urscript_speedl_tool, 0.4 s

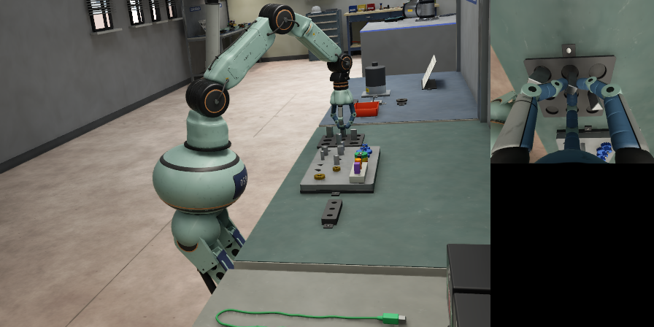R 336 537 2160, -1 100 -1, 66 0 -75, 15, tips 0 -16 146, 14 8 147, -12 7 146. Base. Camera 572, -3 29 96, 99 11 0

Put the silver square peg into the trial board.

speedl(in_tool([-0.035, 0.026, -0.104, 0.02, 0.00, 0.06]), a=5)
rq_move(255)
set_thumb([0.000, 0.000, 0.000])
set_index([0.000, 0.000, 0.000])
set_middle([0.000, 0.000, 0.000])
set_base([0.000, 0.000, 0.000])
